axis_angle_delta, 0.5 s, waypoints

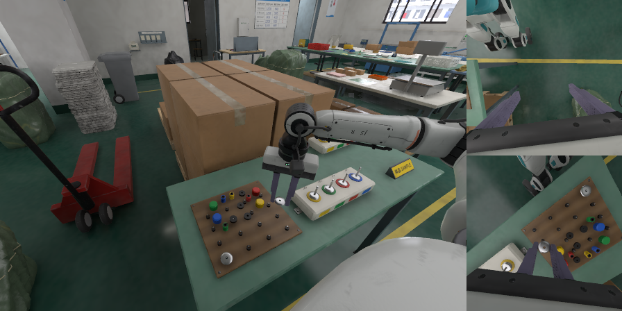R 357 -376 100, 1 0 -100, 81 58 1, 32. L 417 342 281, 0 0 -100, 0 100 0, 128. Base. Camera 141 -50 528, 66 -46 -59, -58 -82 0

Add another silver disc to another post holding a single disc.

right position: -3.3 -18.9 1.8; rotation: -0.93 0.29 -0.25 0.3; gripper: 2.7
left position: 0.0 0.0 0.0; rotation: 0.99 -0.13 -0.04 0.1
base: 0.0 0.0 0.0
